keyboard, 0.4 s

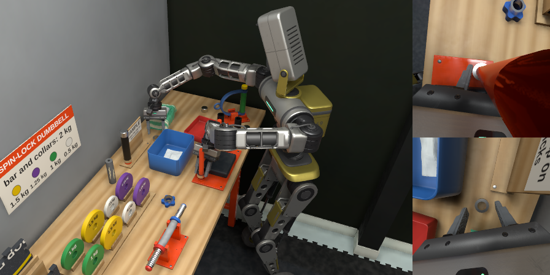R -229 1132 1488, 1 97 -26, -100 0 -5, 60. L 4 1138 1202, -22 88 -42, -89 -1 46, 38. Base. Camera 1183, 1 62 79, 100 -2 0

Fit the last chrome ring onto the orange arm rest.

L> z20
